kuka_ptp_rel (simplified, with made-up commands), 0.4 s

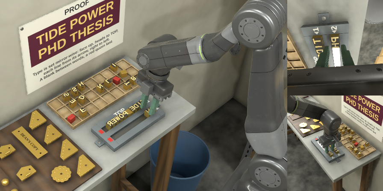R joints -3 28 98 12 53 -85, 482 -2 48, 3 17 -99, -99 15 0, 27. Torso joints 407. Camera -40 883 1149, 37 -60 -71, -80 -59 8

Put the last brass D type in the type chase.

PTP_REL {A1 -3.92, A2 5.50, A3 -10.90, A4 -4.02, A5 6.21, A6 -0.13}
